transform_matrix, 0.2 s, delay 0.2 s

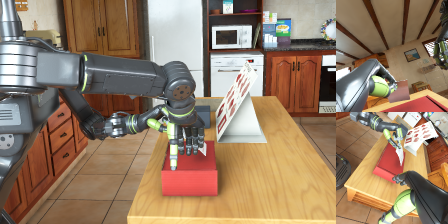R 497 -292 171, -5 -8 -100, 25 96 -9, 96, tips 15 -12 123, 21 106 124, 4 106 125, -13 107 122, -28 104 102. L 503 -58 169, 80 -45 -41, -47 -3 -88, 0, tips 15 -41 124, 17 -51 126, 6 -45 63, -10 -43 56, -22 -42 51. Base. Camera 478 -1135 518, 0 96 -27, 100 -1 -4
right matrix: -0.967 0.250 -0.046 0.497 0.253 0.964 -0.079 -0.292 0.025 -0.088 -0.996 0.171; gripper: 0.096; thumb: 0.015 -0.012 0.123; index: 0.021 0.106 0.124; middle: 0.004 0.106 0.125; ring: -0.013 0.107 0.122; little: -0.028 0.104 0.102
left matrix: -0.381 -0.467 0.798 0.503 -0.894 -0.032 -0.446 -0.058 0.234 -0.884 -0.406 0.169; gripper: 0.000; thumb: 0.015 -0.041 0.124; index: 0.017 -0.051 0.126; middle: 0.006 -0.045 0.063; ring: -0.010 -0.043 0.056; little: -0.022 -0.042 0.051
base: 0.000 0.000 0.000

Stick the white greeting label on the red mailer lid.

right matrix: -0.967 0.250 -0.047 0.497 0.253 0.964 -0.080 -0.291 0.025 -0.089 -0.996 0.171; gripper: 0.095; index: 0.021 0.105 0.124; ring: -0.013 0.106 0.122; little: -0.028 0.104 0.103
left matrix: -0.349 -0.461 0.816 0.513 -0.875 -0.152 -0.460 -0.059 0.336 -0.874 -0.351 0.159; thumb: 0.017 -0.052 0.120; index: 0.019 -0.039 0.121; little: -0.021 -0.041 0.052
